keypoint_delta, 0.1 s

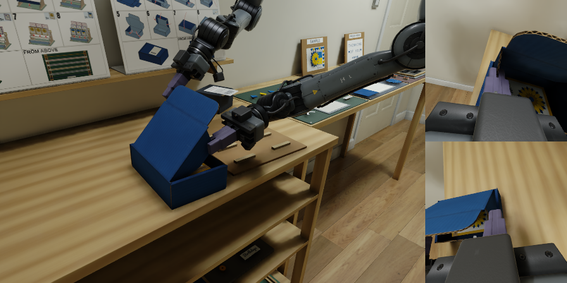R -107 250 780, -54 69 -49, -60 10 79, 0. L 6 307 603, -74 23 -63, -66 -9 75, 2. Base. Camera 423, 1 44 90, 100 -3 0

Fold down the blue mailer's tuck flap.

R470466502528512491519514495 L500500500502501496496501502
